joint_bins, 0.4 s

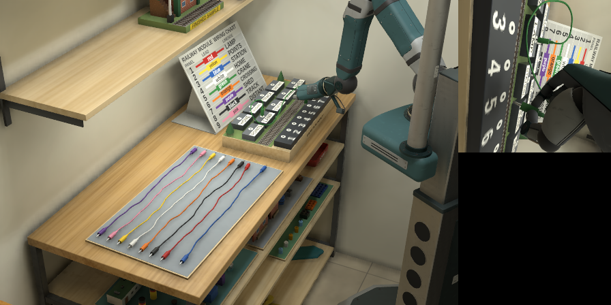R joints -9 39 135 -55 -66, 564 54 933, 66 -45 -60, 57 82 0, 1, tips 18 35 106, 19 56 108, 6 45 63. Torso joints 697. Base. Camera -1200 1541 2102, 71 -47 -52, -55 -84 0

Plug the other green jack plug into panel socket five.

126 153 131 67 112 0 128 128 128 128 128 128 128 128 128 128 128 128 128
